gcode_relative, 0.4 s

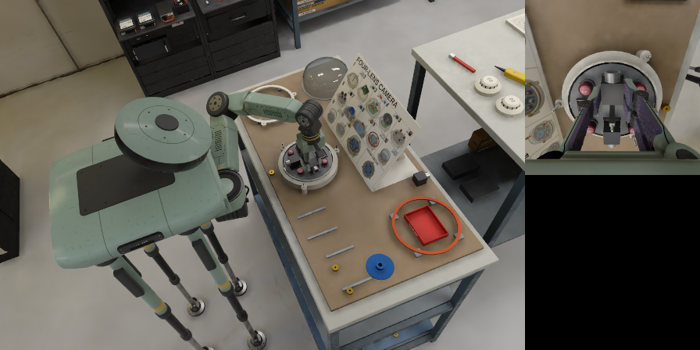R 556 70 98, 0 0 -100, -100 -2 0, 33. Base. Camera 236 -816 1312, 9 60 -80, 93 -33 -14

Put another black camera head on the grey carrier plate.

G91 G1 X0.2 Y-0.3 Z-5.8 A0.0 B0.0 C0.0 S24.3
